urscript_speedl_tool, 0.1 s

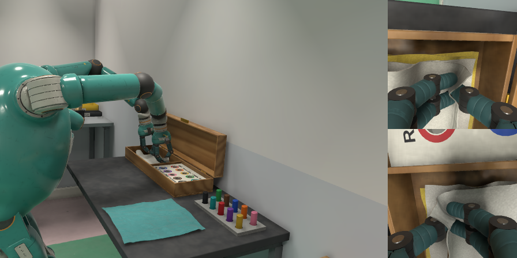R -108 466 1557, 15 98 10, -86 17 -47, 0, tips 0 -5 146, 12 2 145, -12 3 146. L -186 466 1717, 21 97 11, 85 -24 46, 0, tips 0 4 145, 12 -3 146, -12 -2 146. Base. Camera 508, 1 19 98, 100 -6 0

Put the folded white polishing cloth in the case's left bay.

speedl(in_tool([0.002, -0.002, 0.004, 0.11, 0.04, -0.01]), a=5) # right
rq_move(255) # right
set_thumb([0.000, 0.000, 0.000]) # right
set_index([0.000, 0.000, 0.000]) # right
set_middle([0.000, 0.000, 0.000]) # right
speedl(in_tool([0.007, 0.009, 0.011, -0.12, -0.01, 0.01]), a=5) # left
rq_move(255) # left
set_thumb([0.000, 0.000, 0.000]) # left
set_index([0.000, 0.000, 0.000]) # left
set_middle([0.000, 0.000, 0.000]) # left
set_base([0.000, 0.000, 0.00])
